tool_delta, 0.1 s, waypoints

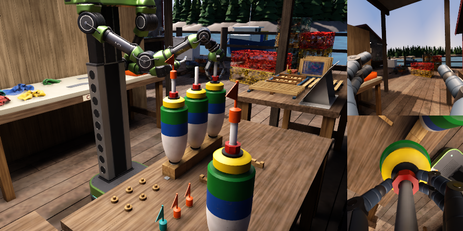R 229 298 1461, 0 100 0, -100 0 -6, 34, tips 0 -26 145, 12 25 146, -12 26 147. L 26 256 2036, 22 -38 90, 97 12 -19, 108, tips 0 63 145, 12 -62 147, -12 -62 146. Base. Camera 726, 0 34 94, 100 1 0

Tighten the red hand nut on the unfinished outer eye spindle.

R500500499500500463506t500495501i500504501m500504501 L500500500500500500501t500501500i500500500m500499500 B500500500
